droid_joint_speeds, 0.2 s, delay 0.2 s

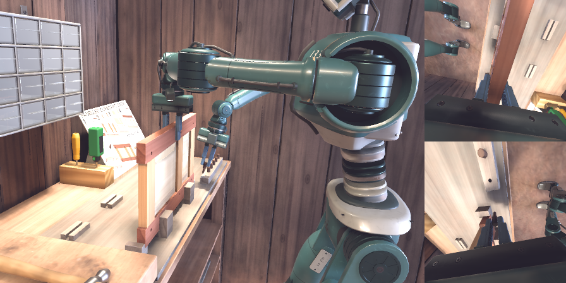R joints 82 70 -110 104 80 -48 -55, 443 -334 879, 21 17 -96, -98 -1 -22, 12. L joints 91 -3 -90 64 91 -90 -24, 495 -74 1035, 0 0 -100, 100 -1 0, 24. Torso joints 463. Base. Camera 191 906 1279, 18 -95 -24, -98 -20 5

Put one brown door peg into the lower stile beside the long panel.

[-0.35, -0.37, -0.01, 0.50, -1.70, -0.13, 1.57, 1.00, -0.01, 0.00, -0.01, 0.00, -0.01, 0.01, 0.00, 1.00, 0.009, 0.000, 0.000, 0.00]
